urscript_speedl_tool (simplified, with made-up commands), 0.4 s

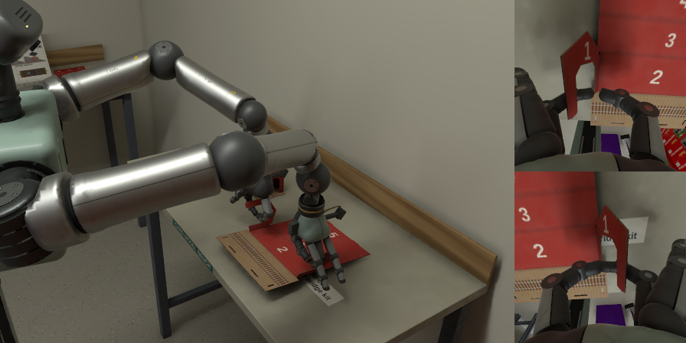R 129 764 930, 0 100 -1, 52 -1 -85, 0, tips 0 -6 127, 23 100 132, 0 6 128, -23 99 132. L 10 764 1116, 0 100 -1, 53 -1 -85, 6, tips 0 7 129, 23 -101 131, 0 -16 131, -23 -102 130. Base. Camera 1711, 0 48 87, 100 -1 0

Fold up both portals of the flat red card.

right: speedl(in_tool([0.000, 0.000, 0.000, 0.00, 0.00, 0.00]), a=5)
right: rq_move(255)
right: set_thumb([0.000, -0.017, 0.012])
right: set_index([0.000, -0.016, 0.013])
right: set_middle([0.000, 0.024, 0.021])
right: set_ring([0.000, -0.019, 0.016])
left: speedl(in_tool([0.000, 0.000, 0.000, 0.00, 0.00, 0.00]), a=5)
left: rq_move(255)
left: set_thumb([0.000, -0.033, -0.026])
left: set_index([0.000, 0.029, 0.023])
left: set_middle([0.000, 0.058, -0.041])
left: set_ring([0.000, 0.026, 0.021])
set_base([0.000, 0.000, 0.000])
